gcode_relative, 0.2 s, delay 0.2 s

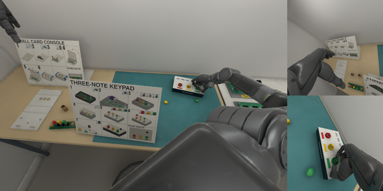R 275 -637 35, 0 -1 -100, 100 -3 0, 16, tips 16 26 106, 17 68 107, 6 45 63, -10 42 56, -22 41 51. L 602 59 467, 0 0 -100, -100 0 0, 96, tips 15 12 123, 21 -106 124, 4 -106 125, -13 -107 122, -28 -104 102. Base. Head -35 52. Camera 55 -46 643, 50 -35 -79, -57 -82 0

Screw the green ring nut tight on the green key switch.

T1 G91 G1 X0.9 Y1.2 Z-0.1 A0.2 B0.0 C19.4 S15.7
T1 M100 (middle) 0.0 -1.0 3.1
T1 M100 (ring) 0.5 0.0 1.0
